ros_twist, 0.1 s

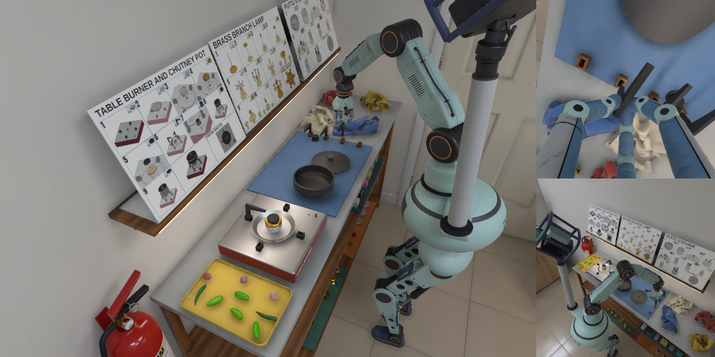R 439 -302 943, 0 -6 -100, 100 -1 0, 2, tips 0 -14 146, 5 4 146, -6 5 145. Base. Camera 28 1108 1791, 40 -67 -62, -88 -46 -7

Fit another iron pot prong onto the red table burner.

twist: {linear: {x: -0.002, y: 0.013, z: 0.155}, angular: {x: -0.01, y: -0.01, z: 0.09}}
gripper: {position: 0.016}
thumb: {thumb_x: 0.000, thumb_y: 0.000, thumb_z: 0.000}
index: {index_x: 0.000, index_y: 0.000, index_z: 0.000}
middle: {middle_x: 0.000, middle_y: 0.000, middle_z: 0.000}
cmd_vel: {linear: {x: 0.000, y: 0.000}, angular: {z: 0.00}}
